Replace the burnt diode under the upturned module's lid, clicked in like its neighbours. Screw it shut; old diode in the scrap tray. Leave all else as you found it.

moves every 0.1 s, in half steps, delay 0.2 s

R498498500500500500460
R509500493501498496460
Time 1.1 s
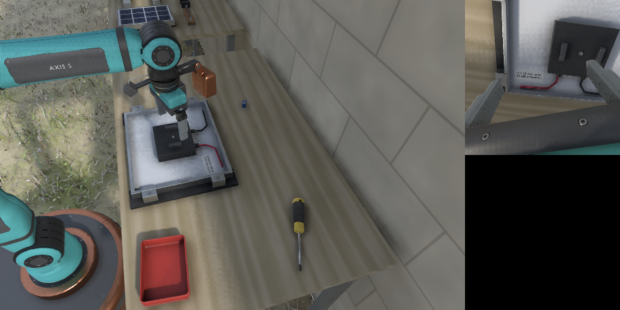C549 R465642402500600500441500580110

R524502485501494492460
R555508467503486482480
R590514446502476470500
R621518428502468460500
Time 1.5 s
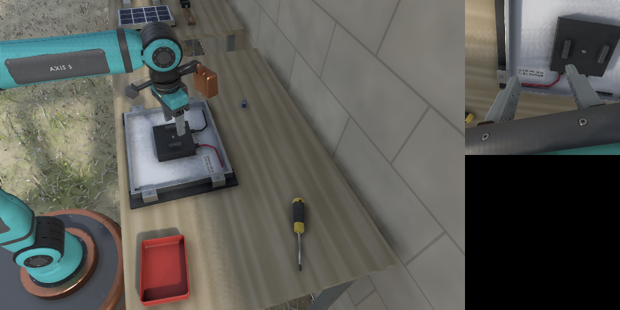C549 R467642401503600500439501579058

R639522419500466456500
R646526414495464461500
R646530412490464470500
R644534409487464480500
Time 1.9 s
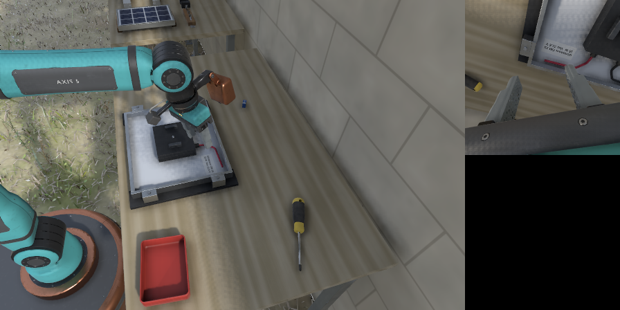C549 R488646390523597504428514567058

R642538409484466486500
R638542411483466492500
R636544410482466497500
R634548412482464510500
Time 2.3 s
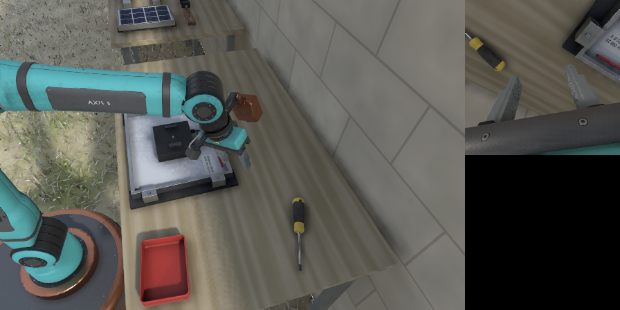C549 R512652375533594503418527550058

R630552413484464524500
R623556417489464537500
R615556419492466543500
R595548431494470542500
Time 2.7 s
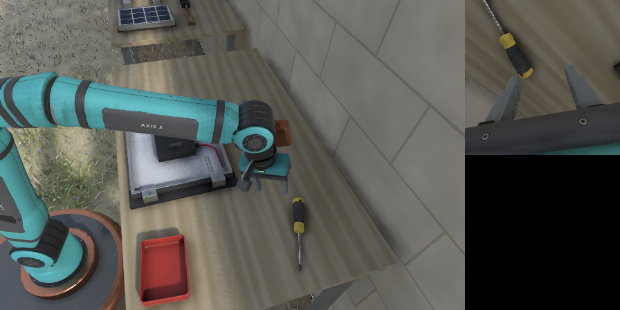C549 R532659362528596501409526532058

R570536447495476534500
R543520468497486520500
R518508484499494510500
R505500495
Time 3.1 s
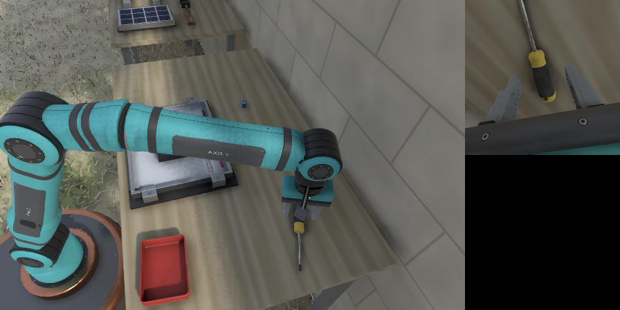C549 R551669349503600500401503512058

hold
hold
hold
hold
R496496501
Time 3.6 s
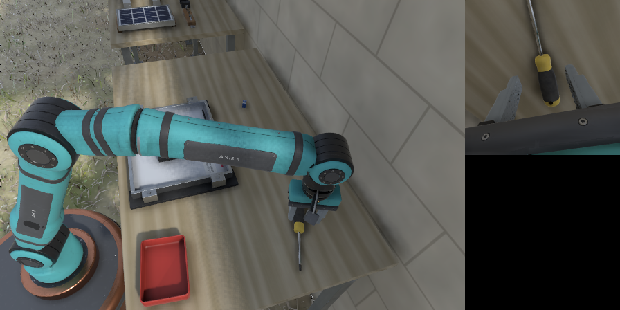C549 R553670348500600500401500511058

R496494501
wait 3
R497500510494500501500
R499504520486500502500
R500512540471500502500
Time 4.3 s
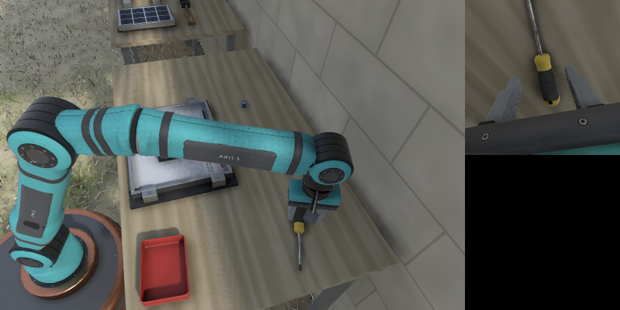C549 R552669348500600500401500511058

R504518557459500504500
R504524569449500505500
R506526574445502506500
R505528565449502505500
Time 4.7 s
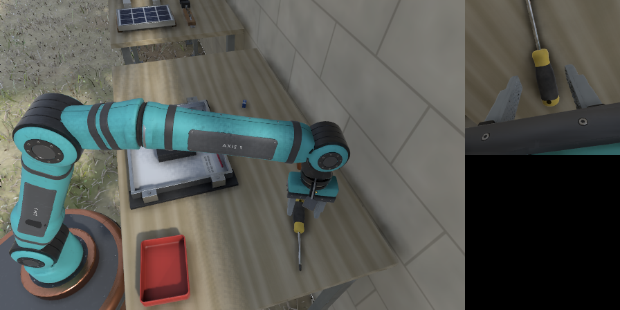C549 R553671353498599486401500511058

R503530551455500504500
R501536524469500504500
R498540502482500501500
R495536489
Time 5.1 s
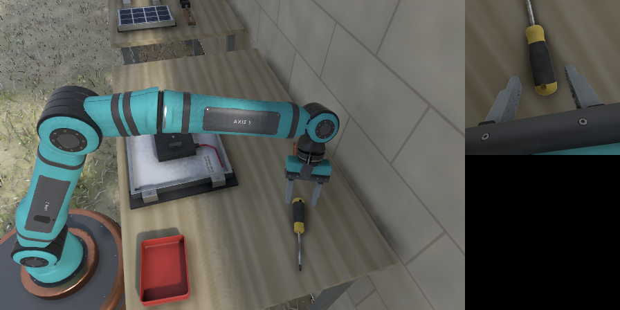C549 R554677364495590458401500512058

R496528487
hold
R497506495500500500460
R498500500500500500460
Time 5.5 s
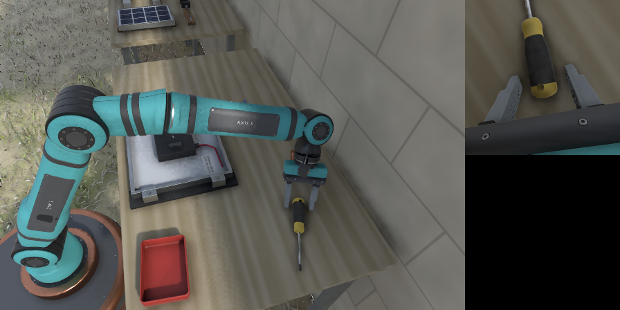C549 R554683364494587450401500512058

R498498500500500500460
R498496500500500500490
R498496500500500500490
R498496500500500500490
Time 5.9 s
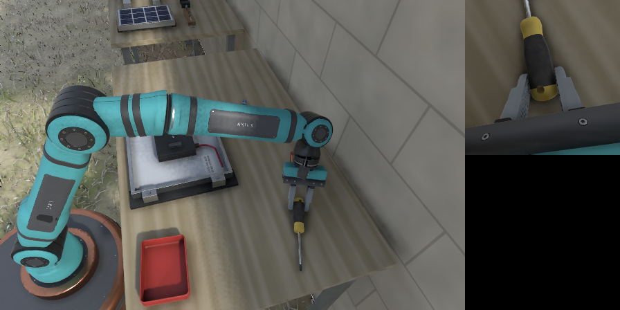C549 R554684364494587450401500512032

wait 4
R498486500
R496472501
R491448505499504496500
R480430509497510492500
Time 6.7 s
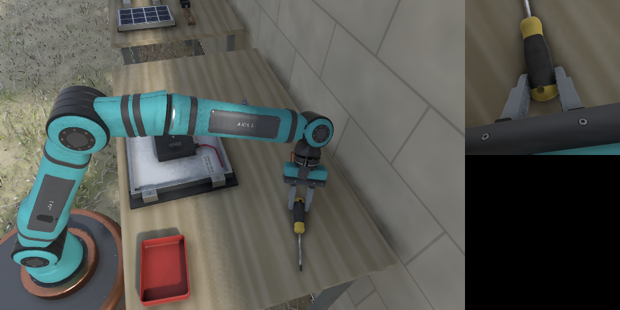C549 R554684364494587450401500512032

R454422524493524479500
R426420538491540464500
R397426554487556450500
R380430564488566440500
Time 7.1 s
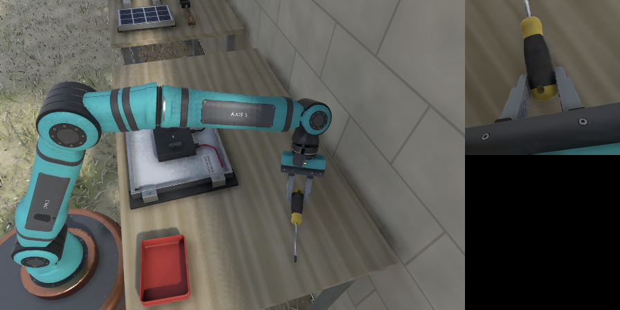C549 R551675365495586450402504517032

R373434569489570434500
R371434568491572432500
R369434568492572430500
R369434568494570428500
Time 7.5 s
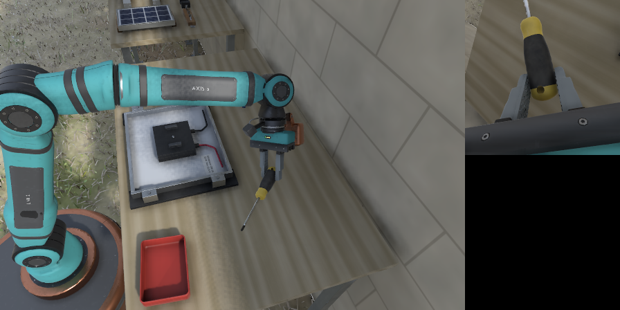C549 R531662376505582443425541552032

R369432570496568427500
R371430568498566427500
R371424567502564428500
R373422567503562426500
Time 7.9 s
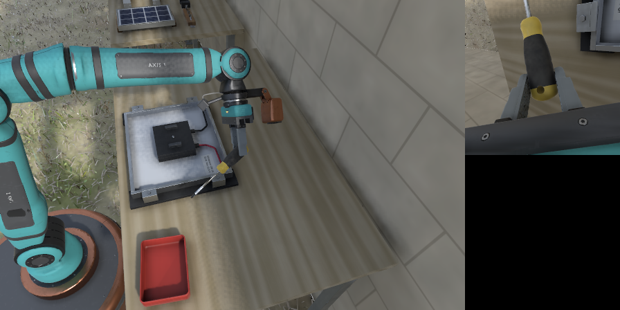C549 R512652387513577438467563571032

R373420567504560426500
R375420567507560424500
R373424567509558422500
R371430568509558421500
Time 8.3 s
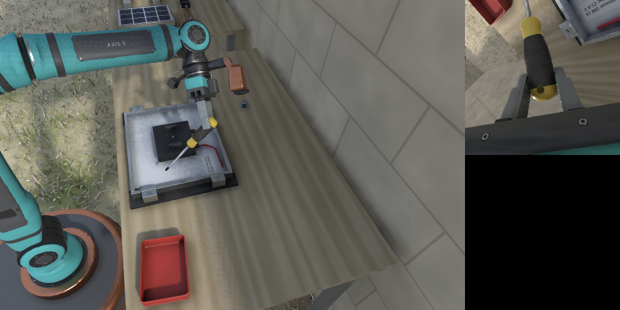C549 R488638399523569432529562573032

R369440570512556419500
R371454568514554419500
R386476561514546427500
R408496548512536441500
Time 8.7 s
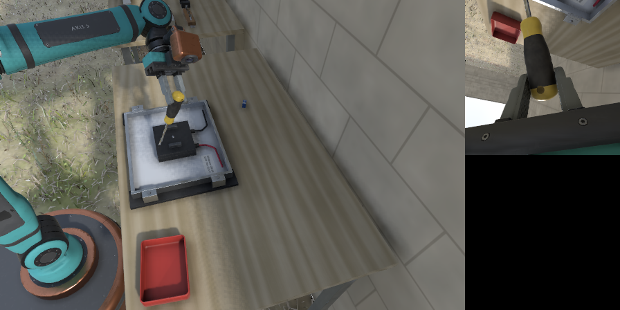C549 R466627411531561427575532558032

R443518530507524463500
R470530514
R489532505
R496526499
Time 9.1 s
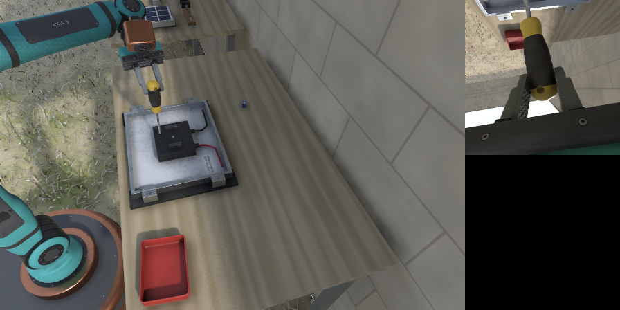C549 R452627419535555424590501543032

R498516500504500501500
R498508500508500503500
R500508500519500509500
R500510500532500515500
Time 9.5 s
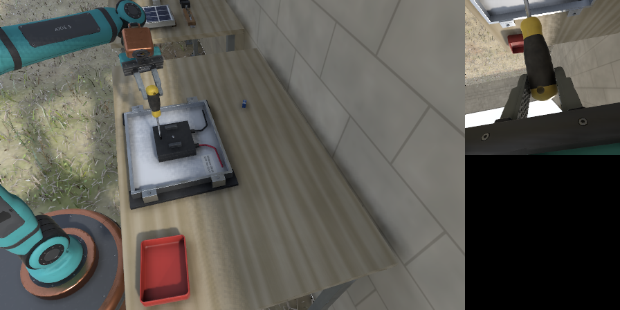C549 R451631419535555424591500542032

R500512500547500523500
R498514502557500526500
R497514504560500531500
R497516504560500531500
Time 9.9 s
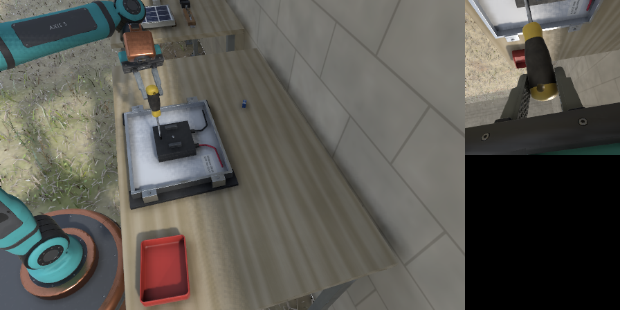C549 R451631419530571436591499542033

R497516504559500529500
R497516504557500528500
R499516504553500524500
R499514504550500521500
